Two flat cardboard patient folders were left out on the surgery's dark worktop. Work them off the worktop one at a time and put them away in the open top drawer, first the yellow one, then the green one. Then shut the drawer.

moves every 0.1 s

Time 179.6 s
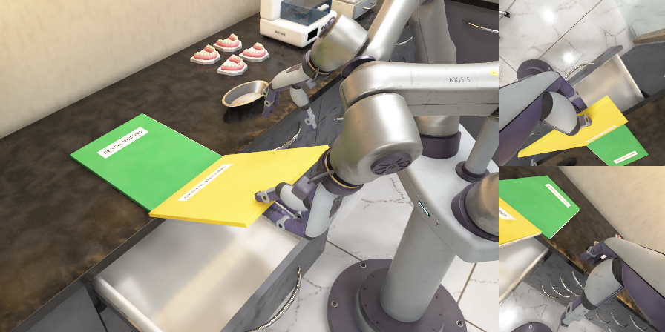C542 R529643452512599504422507562106t516488636i528615637m506616638r482616634 L513626365431543558465410525002t517462637i523444638m505443637r488443633

L497538503
L495547504
L492551506501500501500
L483545514
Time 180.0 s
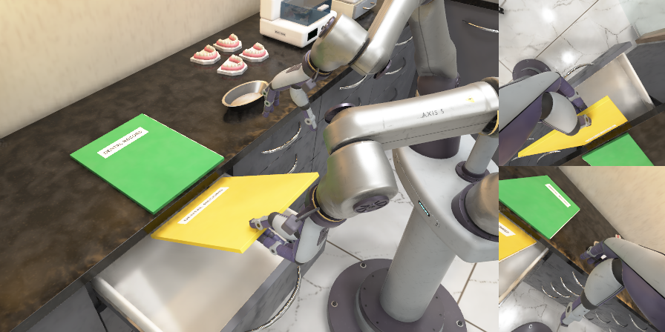C542 R529643452512599504422507562106t516488636i528615637m505616638r482616634 L510646367430543557465410525002t517462637i523444638m505443637r488443633

L473539522502500502500
L468537526502500502500
L468536526502499502500
L471533524501499502500
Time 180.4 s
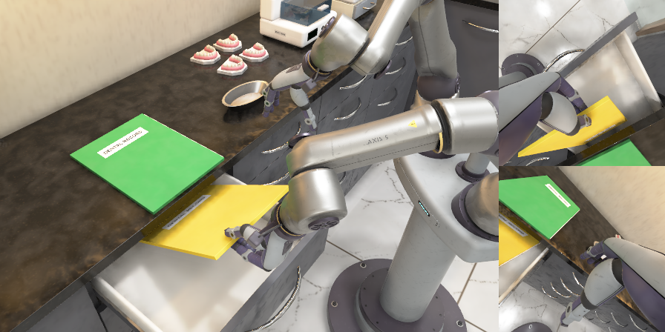C542 R529643452512599504422507562106t516488636i528615637m505616638r482616634 L497663377429540558467409523003t517462637i523444638m505443637r488443633

L474531521
L478530517499500500500
L482531514497501498500
L488531510495501496500
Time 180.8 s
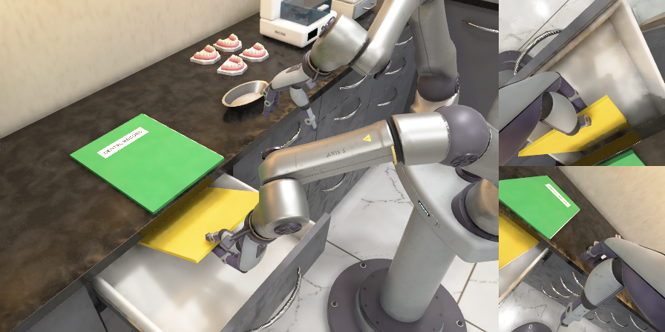C542 R529643452512599504422507562106t516488636i528615637m505616638r482616634 L488677385430542557466409526002t517462637i523443638m505442637r488442633

L491533507495500494500
L494532505495500494500
L496530503495500494500
L499526502495499494500t506460479i498525487r501508496
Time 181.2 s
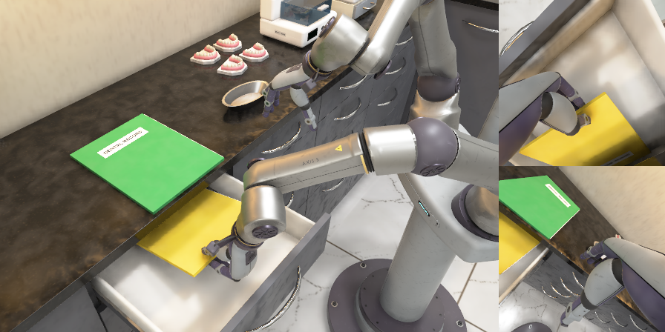C542 R529643452512599504422507562106t516488636i528615637m505616638r482616634 L485689387434551554460414532002t517460636i523441639m505441638r487440634

L500524501495499494500
L500521501496500494500
L499517501496500495500t505462480i497530486m500512494
L500512502497500496500
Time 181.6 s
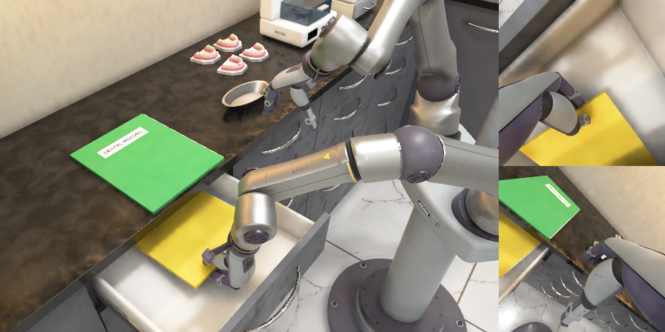C542 R529643452512599504422507562106t516488636i528615637m505616638r482616634 L485699387437558551455418536004t517459636i523437640m505440639r487438635

Li497533484m500512493
hold
hold
L500501501496501494500t504471488i498526489m500510495r501508496
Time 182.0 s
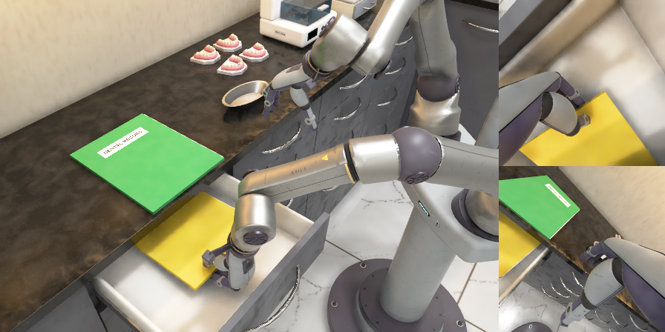C542 R529643452512599504422507562106t516488636i528615637m505616638r482616634 L485701387436558550455419537005t517460636i523436640m506440639r487438635

L500500501494501492500t501489497i499509498m500503499r500503499
L501500501494500491500t500501500i500499500m500499500r500499500
L502500501494500492500m500499500
L502499500495501494500t500501500i500500499m500499499r500500499
